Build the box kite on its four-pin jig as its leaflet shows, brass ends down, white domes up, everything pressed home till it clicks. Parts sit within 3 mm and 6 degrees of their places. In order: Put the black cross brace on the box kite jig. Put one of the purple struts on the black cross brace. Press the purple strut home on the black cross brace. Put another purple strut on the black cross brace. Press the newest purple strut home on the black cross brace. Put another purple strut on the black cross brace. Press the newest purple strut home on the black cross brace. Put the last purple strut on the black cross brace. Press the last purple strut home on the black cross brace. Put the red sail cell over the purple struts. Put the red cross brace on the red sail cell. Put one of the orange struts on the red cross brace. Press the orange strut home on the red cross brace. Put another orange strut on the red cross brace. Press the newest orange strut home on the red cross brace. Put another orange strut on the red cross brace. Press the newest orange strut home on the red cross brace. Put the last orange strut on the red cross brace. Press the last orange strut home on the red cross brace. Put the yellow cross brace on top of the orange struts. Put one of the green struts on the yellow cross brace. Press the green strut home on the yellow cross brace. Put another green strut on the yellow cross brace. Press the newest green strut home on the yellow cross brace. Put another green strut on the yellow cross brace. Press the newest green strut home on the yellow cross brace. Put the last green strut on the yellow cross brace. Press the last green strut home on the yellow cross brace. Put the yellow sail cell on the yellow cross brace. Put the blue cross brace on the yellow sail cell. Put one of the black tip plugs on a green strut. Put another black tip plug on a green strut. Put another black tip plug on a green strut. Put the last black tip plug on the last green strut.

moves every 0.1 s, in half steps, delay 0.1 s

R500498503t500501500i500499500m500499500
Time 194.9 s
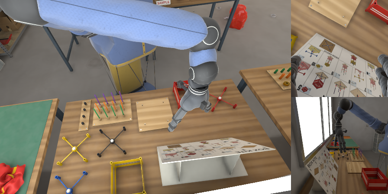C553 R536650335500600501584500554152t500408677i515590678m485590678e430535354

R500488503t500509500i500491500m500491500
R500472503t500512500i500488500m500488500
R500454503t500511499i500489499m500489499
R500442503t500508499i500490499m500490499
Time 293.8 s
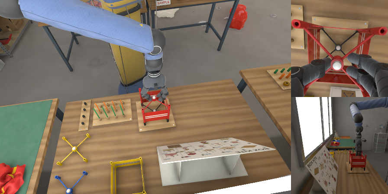C553 R501676381500600499599500516029t500474676i515525678m485526678e408537369

R500516503i500483494
R500518503
hold
R501516506
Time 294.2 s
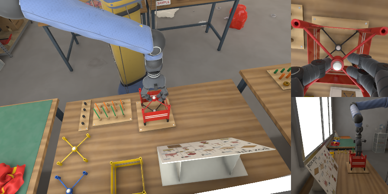C553 R501677381500600499599500516028t500474676i515524677m485526678e408538369

hold
hold
R503500505
Rt500510496i500491498m500490497
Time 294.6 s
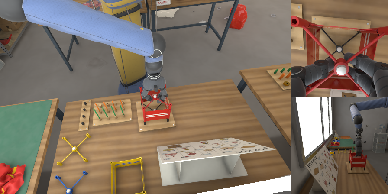C553 R501680381500600499599500516003t500488672i515513674m485515675e409539369

Rt500510497
hold
Rt500508497i500495499m500494499
Rt500503498i500499499m500498499
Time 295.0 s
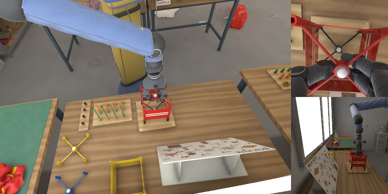C553 R501679381500600499599500516002t500488673i515511674m485513675e408539369

Rt500499499i500501500m500501500
Rt500498499i500502500m500503500
Rt500497499i500504500m500504500
R500496503t500497500i500505500m500505500
Rt500486503i500515502m500514502
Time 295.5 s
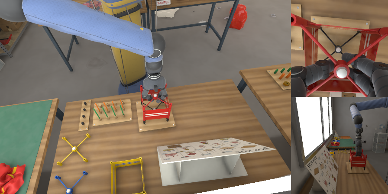C553 R501679381500600499599500516009t500484672i515515674m485516675e408539369

Rt500482504i500514503m500514503
Ri500511503m500513503
Rt500492502i500506502
Rt500499501m500502501
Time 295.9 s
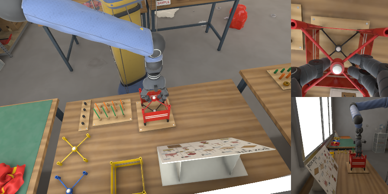C553 R501679381500600499599500516041t500467676i515529677m485531678e408539369

hold
Ri500501500m500499500
R500496503i500501500
R500490503
R500472503
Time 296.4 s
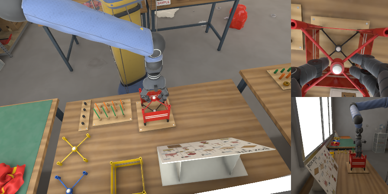C553 R501679381500600499599500516042t500467677i515531678m485532678e408538369

R498452503
R481434505501500498500e460462502
R455430508504502498500e434460506
R422454512505502497500e402474514
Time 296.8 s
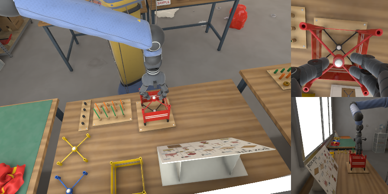C553 R498668381501600499599499516042t500467677i515531678m485532678e399531370

R399484514505502497500
R388498516505500497500
R388500516505500497500
R391506515504502498500
